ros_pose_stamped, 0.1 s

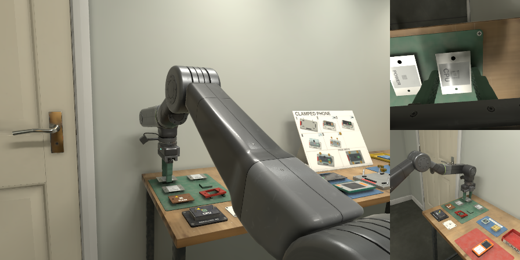R 797 159 848, 0 0 -100, 97 24 0, 49. Camera -103 189 1177, 98 -14 -17, -14 -99 3
pose: {position: {x: 0.7968, y: 0.1593, z: 0.8476}, orientation: {x: 0.618, y: 0.787, z: 0.000, w: 0.002}}
gripper: {position: 0.0495}

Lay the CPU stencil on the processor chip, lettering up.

pose: {position: {x: 0.7723, y: 0.1502, z: 0.8634}, orientation: {x: 0.618, y: 0.787, z: 0.001, w: 0.002}}
gripper: {position: 0.0477}
